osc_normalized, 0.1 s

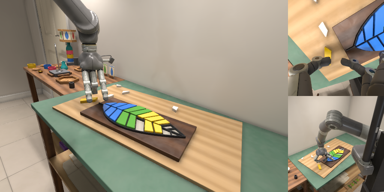R 349 399 74, 1 -4 -100, 13 -99 4, 26, tips 0 -26 158, 30 125 156, 0 23 160, -30 125 157. Base. Camera 356 -275 339, 31 87 -39, 95 -31 6

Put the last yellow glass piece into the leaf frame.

[-0.046, 0.046, -0.018, 0.000, 0.000, 0.000, 0.65, 0.000, 0.000, 0.000, 0.000, 0.000, 0.000, 0.000, 0.000, 0.000, 0.000, 0.000, 0.000, 0.000, 0.000, 0.000]
